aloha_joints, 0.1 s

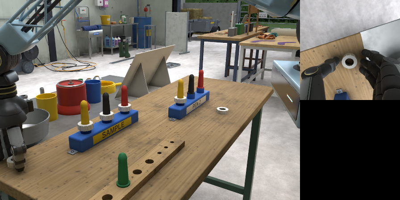R joints -18 62 -4 69 5 50 53, 870 222 24, 0 0 -100, 77 -64 0, 62, tips 0 -44 176, 30 42 178, 0 42 178, -30 41 178. Torso joints 565. Base. Camera 348 837 425, 21 -93 -31, -98 -22 0
[-0.307, 1.075, -0.072, 1.197, 0.081, 0.872, 0.919, 0.41, 0.000, -0.044, 0.176, 0.030, 0.042, 0.178, 0.000, 0.042, 0.178, -0.030, 0.041, 0.178, 0.565, 0.000, 0.000, 0.000]

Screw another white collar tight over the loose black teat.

[-0.306, 1.075, -0.071, 1.198, 0.081, 0.871, 0.919, 0.35, 0.000, -0.038, 0.176, 0.030, 0.037, 0.178, 0.000, 0.037, 0.178, -0.030, 0.036, 0.178, 0.565, 0.000, 0.000, 0.000]
